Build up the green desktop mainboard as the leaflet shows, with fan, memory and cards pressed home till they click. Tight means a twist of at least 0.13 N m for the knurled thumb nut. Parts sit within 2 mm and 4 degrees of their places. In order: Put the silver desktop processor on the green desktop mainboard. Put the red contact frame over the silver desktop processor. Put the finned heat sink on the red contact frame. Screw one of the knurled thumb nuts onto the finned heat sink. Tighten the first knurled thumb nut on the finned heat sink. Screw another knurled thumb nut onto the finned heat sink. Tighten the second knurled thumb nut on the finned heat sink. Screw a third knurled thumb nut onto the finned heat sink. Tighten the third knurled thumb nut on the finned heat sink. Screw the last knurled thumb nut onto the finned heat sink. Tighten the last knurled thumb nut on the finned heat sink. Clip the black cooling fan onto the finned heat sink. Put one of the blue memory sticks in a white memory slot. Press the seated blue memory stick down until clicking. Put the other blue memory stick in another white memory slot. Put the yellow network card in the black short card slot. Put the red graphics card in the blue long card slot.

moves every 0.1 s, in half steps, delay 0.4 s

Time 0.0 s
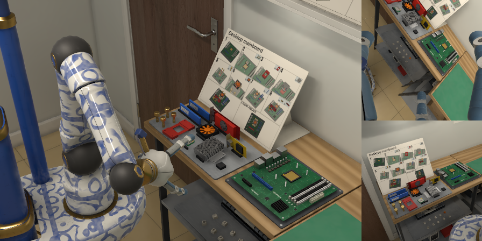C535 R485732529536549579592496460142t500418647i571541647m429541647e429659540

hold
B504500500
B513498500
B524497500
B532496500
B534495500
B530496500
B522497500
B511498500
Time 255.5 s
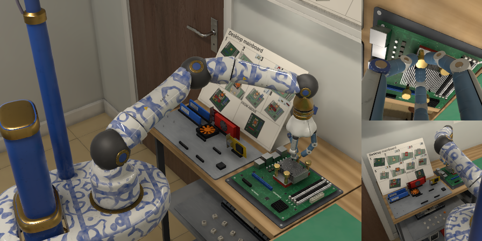C535 R583786601500600501534500406015t500485646i514505647m485506647e503712606

R500496496500604500500e499514508
R500496496500604500500m516496493
R501496498500604500500
R501496498500596500500
R499496497500562500500i486496493m517496493e500510504
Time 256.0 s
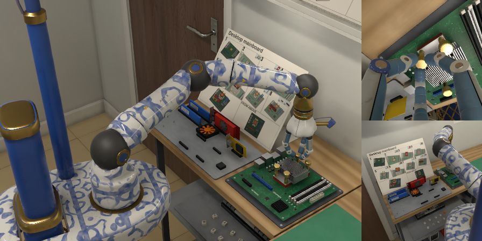C535 R584786601500600501440501420015t500485646i512507646m484506647e503716609

hold
hold
Rt500506497i485496492m517495492
Rt500505498i488497494m513496494
R498498499500496500500t500502499i496499498m505499498
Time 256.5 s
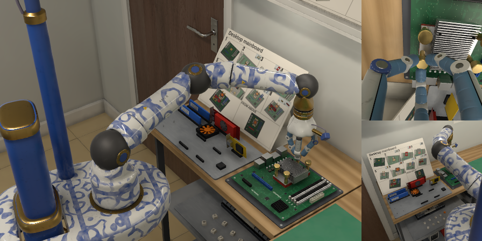C535 R584786601501600500401501484014t500486645i512508647m484508648e502719610

R497498501500486500500t500499500i501500500m499500500
R497498501500448500500t500499500i501501500m499501500
R497500501500410500500t500498500i501501500m499502500
R498500499500394500500t500498500i502501500m498502500e500492496
R498500499498390499500t500497500i503501500m497502500
R498500499498390499500t500498499
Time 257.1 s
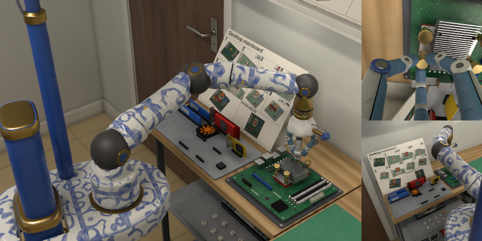C535 R584785601501600500402501479017t500485646i513508647m483507648e502719610

R498498499500390500500
R501498498500390500500i501501500e501488492
R500500500500390500500t500501500m500500499
R500500500498392499500t500500501m501500499
R501500498500390500500e500488489
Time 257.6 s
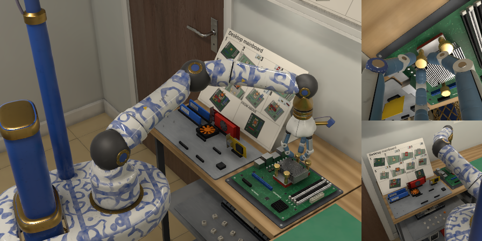C535 R583786601500600500460500408024t500481646i516510647m480510648e502716609

R500498500500390500500m501500500
R500500500500390500500
R500500500500390500500m501500500e503488488
R501498498500390500500t500499500
R500500500500390500500
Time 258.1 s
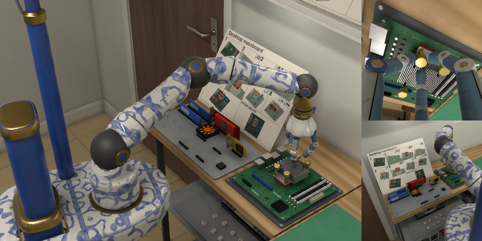C535 R583785601500600500559500419025t500481646i517510647m481510647e503712606

R500500500500390500500e499486487
R500500500500390500500m501501499
R502500501500390500500
R500498500500390500500e501488487
R500498500501392498500
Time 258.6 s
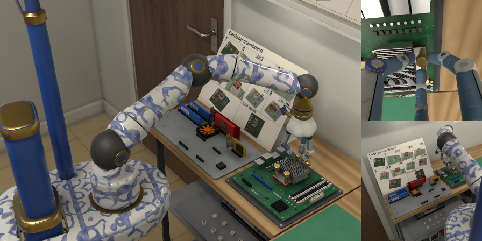C535 R583785601500600501599500510025t500480646i517510647m482510647e503708602

R499500502501392498500
R500500500498390499500
R500500500498390499500e503492488
R499498502500390500500
R497500501500390500500
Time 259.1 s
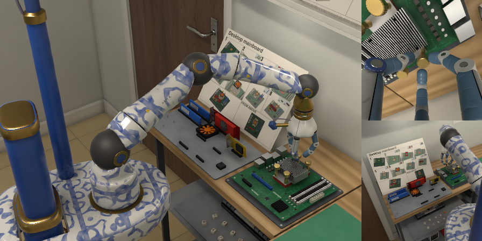C535 R584785601500600501541499591024t500480646i517511647m483510646e504704599

R498500499500390500500
R499498502500390500500e503492484
R500498500501398498500
R499500502501436498500i501499500m500500501
hold
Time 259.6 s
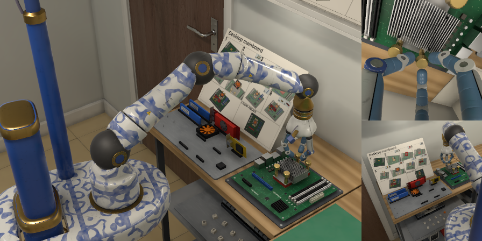C535 R584786601500600500442500582024t500480646i517511647m483510646e505701594

hold
hold
R501500498500512500500t500504501i495497500m505497500
R501500498497528501500
R501500498499562502500t500505500i495497500m505497500
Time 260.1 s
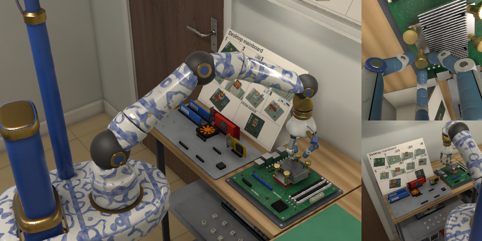C535 R584785601501600501403500525025t500480646i517510647m483511647e506699590

R501498498500592500500t500506499i499499499m501499499e495510520
R501500498500606500500t500504498i494498497m505496497
R500500500500608500500t500506497i489495494m510492494
R501498498500610500500t500509495i485493492m514490492
R501498498500610500500e495514520
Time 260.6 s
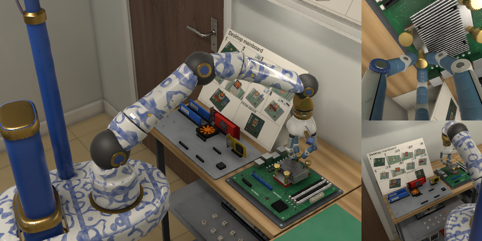C535 R584785601500600500412500548018t500483647i515508648m486509648e506700591

R503498499500608500500
R503498499500608500500i485494492
R502498496500608500500i485495493
R502498496500608500500e496514518
R502498496500610500500
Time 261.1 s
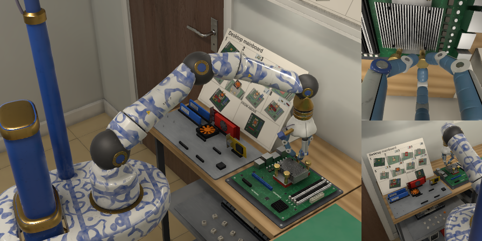C535 R584786601500600500495500600014t500486646i514507647m487509647e505703597

R502498496500610500500
R502496496500608500500i484496492m511491493
R502496496498608499500e495516515
R502498496498608499500
R502496495501610498500
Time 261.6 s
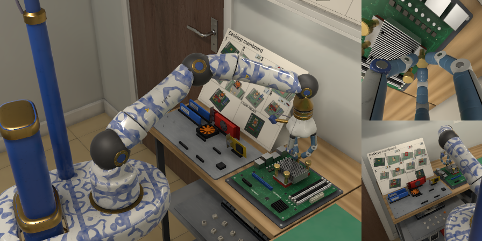C535 R583786601500600500583500556014t500485646i514506647m488509647e504706601

R502496495501610498500e496514514
R500496496500608500500i484498493
R500496496500608500500
R500496496500608500500
R500496496500608500500e500516511
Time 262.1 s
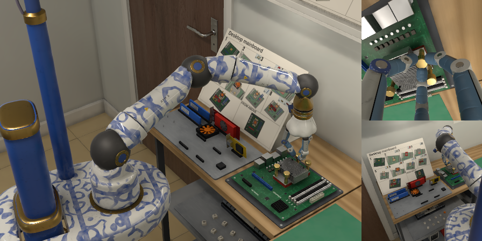C535 R583786601500600500591500458015t500484647i514506646m487508647e503710605

R500496496500608500500
R500496496500610500500i486497493m514493492
R499496497500610500500e499514508
R501496498500608500500
R501496498500608500500
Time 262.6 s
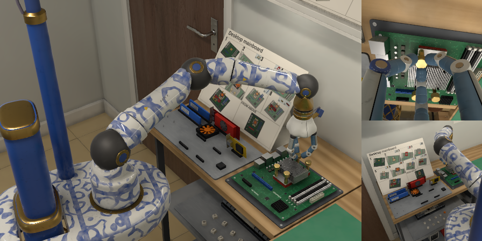C535 R583786601500600500511500401014t500484647i512507646m486507647e503714608

R501496498500608500500i487495494m515494493e499514506
R501496498500602500500
R501496498500564500500
Ri486494492m514490491
hold
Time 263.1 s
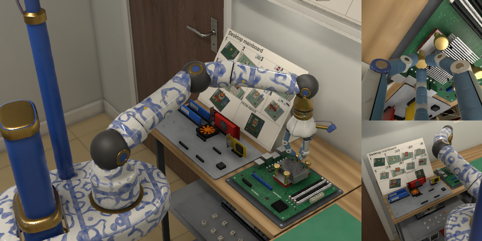C535 R584786601500600500420500439014t500485646i512508646m486508647e503718609

hold
R500496500500496500500t500504498i493498496m507495496
R498496499500486500500t500501500i500500501m500500501
R498496499500450500500t500499500i501501500m499501500
R498496499498410499500t500498500i501501500m499501500e498492499
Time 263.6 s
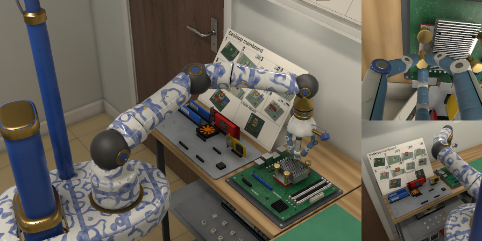C535 R584786601500600500401500484015t500486646i513507647m487510647e503719610

R498498499498392499500t500498499i502501499m499501499
R497500501500392500500t500498500i503501500m498501500
R498500499500390500500t500498500e501488494
R500500500500390500500m498501500
R500500500500390500500i501501500
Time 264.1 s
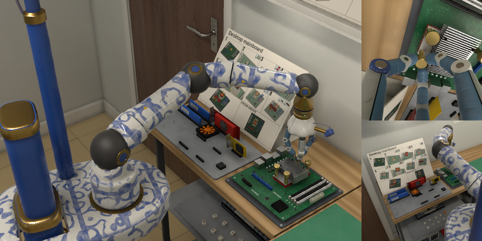C535 R584785601500600500414500449019t500484647i514508647m485511648e502718610

R499498497500390500500t500501500e501488494
R499498497498390499500
R500502500498390499500
R500500500499390502500i501500500
R501498498499390502500e503490488
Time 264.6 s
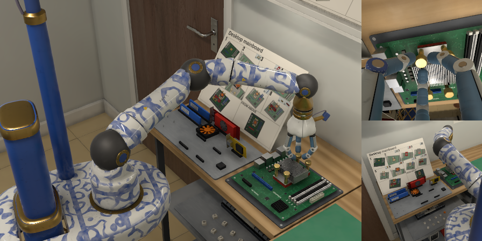C535 R583785601500600500501500400024t500481647i517509647m483512647e502714608

R500500500500392500500
R500500500500400500500
R501502498500436500500t500499500m500499500
R500506500
hold
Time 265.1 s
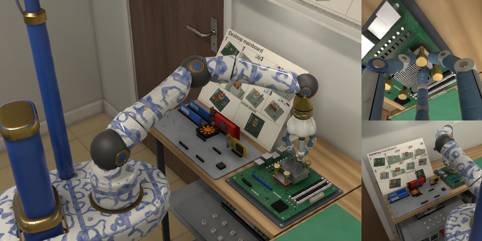C535 R583785600500600500587500450024t500481647i517510647m482513647e503711605

Rm500501500
hold
R500502500500500500500m499501500
hold
Rt500503500i497499500m502499500
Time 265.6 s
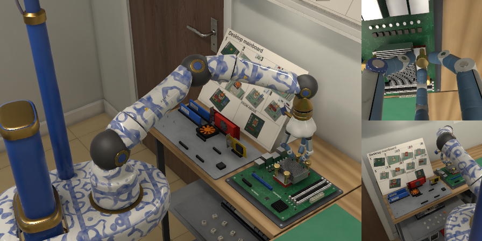C535 R583786601501600500600499497023t500481647i518510647m484510647e503709604

R501502503500502500500t500505500i495497500m503497500
Rt500505500m503497500
R499502502502502501500t500501500i495497500m504497500
R499500502502504501500t500502499i498499499m501500500
Rt500509496i489494494m509495495
R500500500500506500500t500516492i481489488m518490489
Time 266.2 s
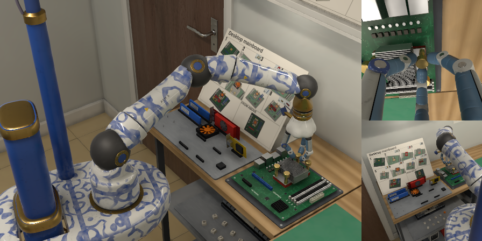C535 R583786601501600500600499496018t500483647i515509647m485509646e503709604

R500500500500522500500m518490489
R500500500500540500500t500514493i483489489m517490490
R500498500500546500500i483490489m516490490
R500498500500548500500i482491489m515489490e498512510
R499498502500548500500i481492489m514488490
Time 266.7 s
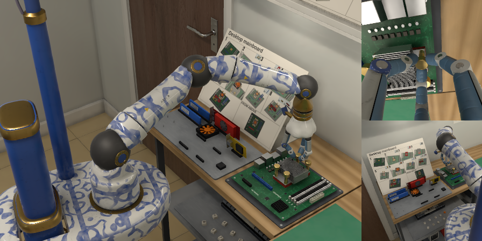C535 R583787601500600500600500491014t500485646i513508647m487508646e503709604

R499498502500548500500i480493489
R500498500500548500500t500515492i478492487m515486489
R500498500500548500500t500517491i476491485m517485487
R500498500500548500500t500519490i474490483m519483485
R500498500500548500500
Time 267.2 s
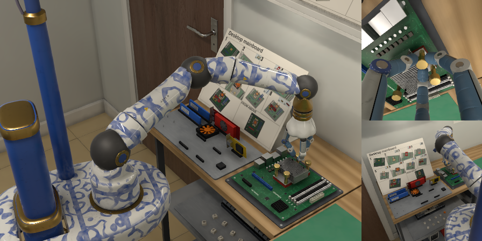C535 R583787601500600500586500449014t500485646i514506647m489509646e503711606

R499498502500548500500i473490483
R499498502500548500500e499510508
R502498501500550500500
R502498501500546500500
R500498500500528500500i473491484m518481485
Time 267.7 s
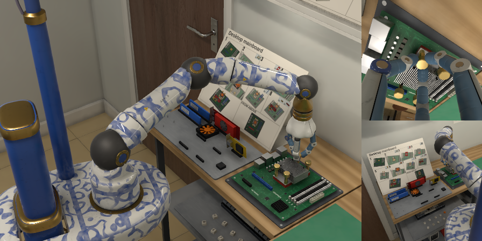C535 R583787601500600500555500417013t500486646i514506646m489509646e503712606

hold
Ri472493483m517480485
hold
Rt500514493i478494488m515488489
Rt500505498i492498497m505494497
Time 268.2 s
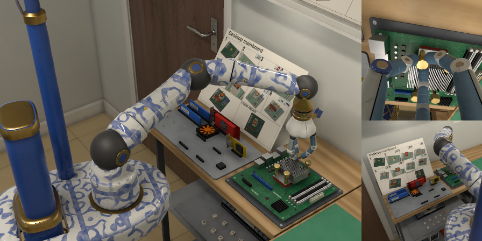C535 R583787601500600500523500403013t500486646i515505647m490510646e503714608

Rt500499500i501500500m499500500
Rt500499500i501500500m499500500
R500498500500502500500t500498500i501501500m499500500
R500500500t500498499i501501499m498500499
Rt500498499i502502499m498500499
hold
Rt500499500i501501500
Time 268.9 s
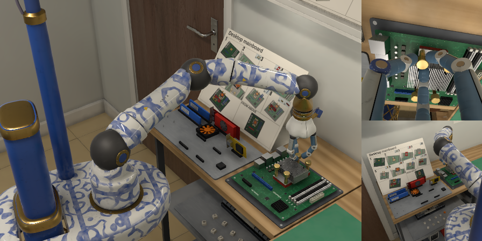C535 R583787601500600500523500403018t500484647i516506647m488511646e503714608

Rm499500500
Rt500499501i499501501m498499501
Rm498499501
Ri499501500m498499501
R500494500t500497500i501502500m497500501
R500472500t500492500i507505500m492503500
R497452501501498498500t500487500i511507500m487507500
R485458509505492494500t500484500i515509500m485509500
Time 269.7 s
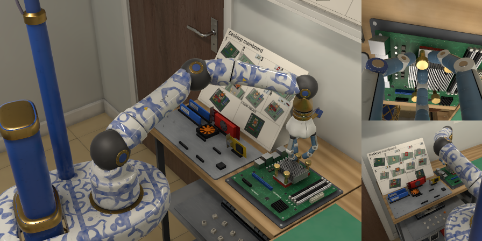C535 R583787601500600500523500403023t500481647i518509647m484511646e503714608

R471474520508484486500t500483500i516509500m484509500e448458529
R463488525513480480500t500486500i513508500m487507500
R463496525515478476500
R464500521515478476500
R464500521515480476500t500498500
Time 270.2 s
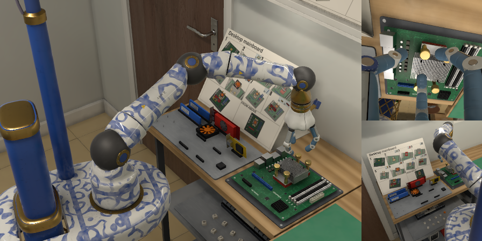C535 R581779603504600503527502404054t500465647i530517647m470518647e500709608

R467500520516480474500
R468502518514480473500e454454490
R469502519514480473500e461458485
R469502521514480473500e469458475
R469500519514480473500e476460471
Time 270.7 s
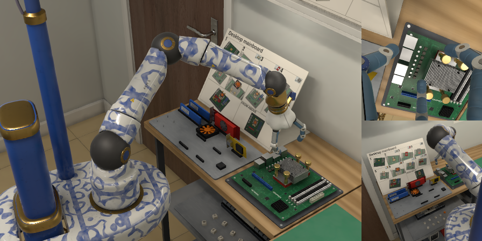C535 R572778610524595521547507412077t500453647i540523647m460523647e483694613

R468502518514480473500e480468476
R467502520512478473500
R469502521510478474500
R468502523510478474500
R468502523508476473500
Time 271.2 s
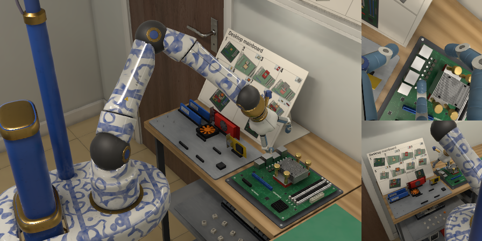C535 R564778616541582539564505423077t500453647i540523647m460523647e473682607

R464502526503474473500
R460500530500474476500
R457500531493472481500
R457500533488470484500
R456500535485468485500
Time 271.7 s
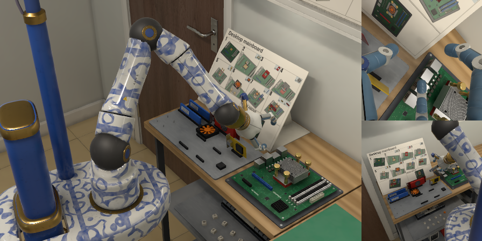C535 R556778623550566556578492438077t500453647i540523647m460523647e469680606

R456500535484470486500e466500513
R460500530480472491500
R465500530475474497500
R467498529472476503500
R468498527472476505500
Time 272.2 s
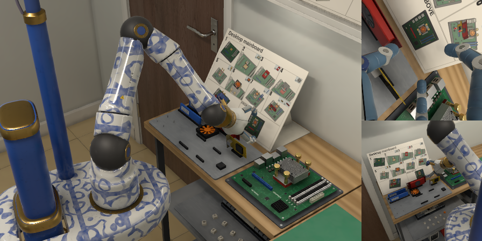C535 R543778632545563563589473463077t500453647i540523647m460523647e462680609

R471498524472478505500
R473498525471478507500e472500503
R473498525471480507500e472508514
R473498525471480507500
R473498525470480508500
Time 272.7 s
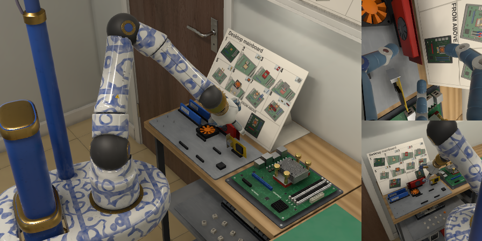C535 R533778640532577555594467493077t500453647i540523647m460523647e453677609

R474502523470478508500
R473502525470478508500
R473502525470480508500
R470502528472480509500
R469504530472478509500e489538534
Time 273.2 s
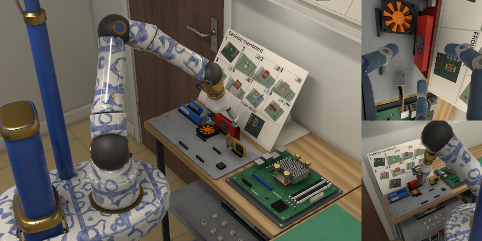C535 R526778646517592536595474520077t500453647i540523647m460523647e446679612

R466508531472476509500e491542535
R465514530474476508500e493538530
R472526523483484508500e498532523
R485538513491492505500
R496540505497496501500
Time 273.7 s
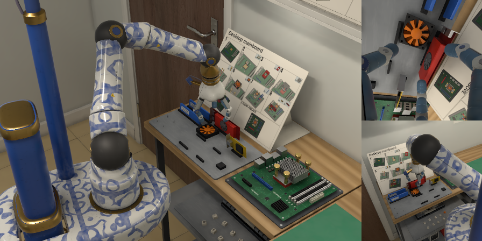C535 R517780652505599511589491544077t500453647i540523647m460523647e442688621

R497530501
R498516499
hold
hold
hold
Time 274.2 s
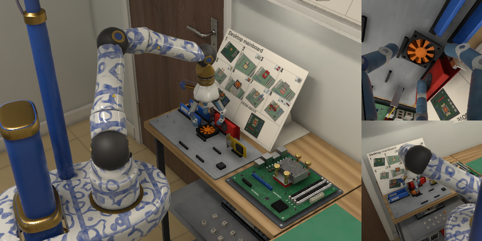C535 R512788656501600500584500554077t500453647i540523647m460523647e441696627

R499510493
R496524489501502503500
R497530492
R497532497
R499526497
R500518500
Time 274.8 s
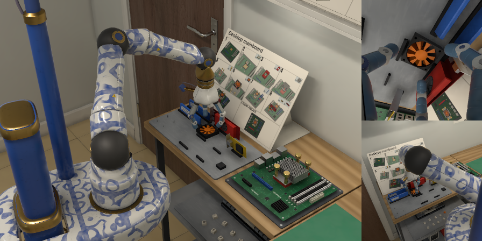C535 R512790656501600500584499554077t500453647i540523647m460523647e441697628

R500510500e497512507
Re494508504
hold
hold
Ri493496500m507496500
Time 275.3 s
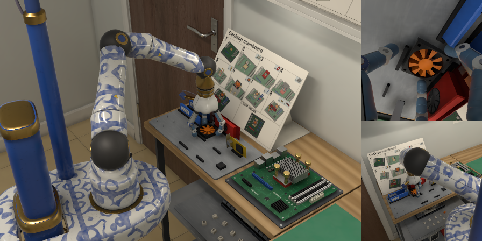C535 R511798655499600500585500553077t500453647i540523647m460523647e443699629

hold
Ri493496500m507496500
Ri494497499m506497500
Ri491496499m508497499
Ri491497498m510498498
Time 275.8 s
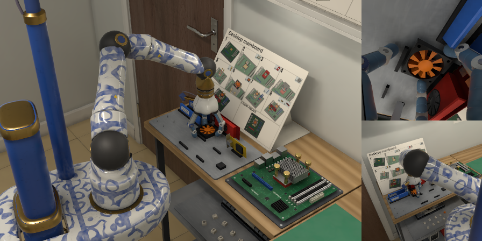C535 R511798655499600500585500553073t500453647i537522647m463521647e442700629

Ri490498498m510499498
Ri489500498m511500498
Ri488501498m512501498
hold
hold
